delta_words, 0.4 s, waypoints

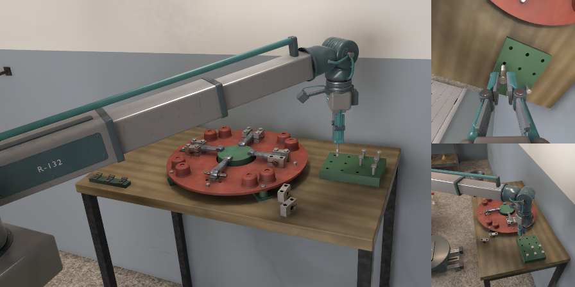R 279 517 1134, 0 100 0, 5 0 100, 12. Camera 1468, -4 41 91, 100 9 0

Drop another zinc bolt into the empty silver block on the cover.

R left 172 down 1 away 54 cw 23 close 12
